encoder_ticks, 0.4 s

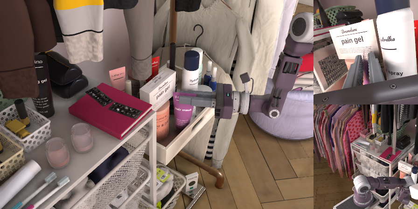R joints 19 107 15 84 -62 -83 -17, 631 102 139, 75 66 0, 66 -75 0, 13. Camera 82 695 798, 57 -50 -65, -66 -75 0
2265,3268,2214,3006,1340,1103,1855,13

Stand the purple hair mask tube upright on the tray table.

2262,3284,2215,2982,1341,1108,1862,9
